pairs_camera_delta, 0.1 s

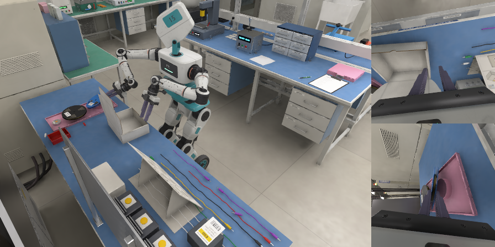R -641 -211 1911, -91 38 18, 41 69 60, 13. L -271 -40 1577, -36 88 31, 65 47 -59, 38. Base. Camera 1909, 0 -78 -62

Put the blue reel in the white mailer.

R: position x=-1 y=-22 z=-19 rotation rx=+0.0 ry=+0.1 rz=+0.0 grip=-13 | L: position x=+0 y=+0 z=+0 grip=+1 | base forward=+0 left=+0 turn_left=+0.0
